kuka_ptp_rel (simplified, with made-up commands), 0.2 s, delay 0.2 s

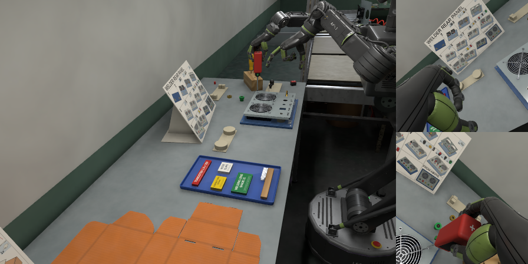R joints 103 34 -89 88 73 -72 51, 599 -129 243, 1 2 -100, 100 10 1, 35, tips 14 21 124, 25 71 125, 7 73 125, -10 43 55, -22 42 51. L joints 127 69 -90 123 91 -90 54, 404 266 329, -1 -1 -100, -100 1 1, 61, tips 14 -6 125, 19 -31 88, 4 -132 119, -9 -33 68, -19 -34 62. Torso joints 424. Base. Camera 315 1497 690, 33 -82 -47, -94 -34 -7

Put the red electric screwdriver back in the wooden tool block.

R: PTP_REL {A1 1.11, A2 -0.25, A3 -0.15, A4 -0.72, A5 0.62, A6 -1.02, A7 0.50}
R: GRIP(20.2)
R: SET_thumb({thumb_x 1.5, thumb_y 0.2, thumb_z -0.2})
L: PTP_REL {A1 0.03, A2 -0.02, A3 0.02, A4 -0.05, A5 0.04, A6 -0.03, A7 -0.02}
L: GRIP(60.9)
